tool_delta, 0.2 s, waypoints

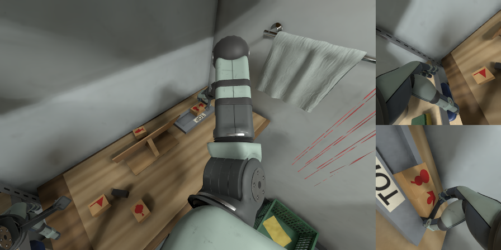R 100 561 661, 26 93 26, -72 1 69, 50, tips 12 7 105, 20 70 105, 5 70 105, -8 36 47. L -338 410 55, 1 100 0, 86 -1 -52, 81, tips 13 10 103, 18 -89 104, 3 -89 105, -11 -90 102. Base. Head -59 49. Camera 1467, 0 75 66, 100 0 0

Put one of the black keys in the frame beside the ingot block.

R501500502500500500486t501524497i500488499m500487497r500500500 L500500500 B500500500 E501500
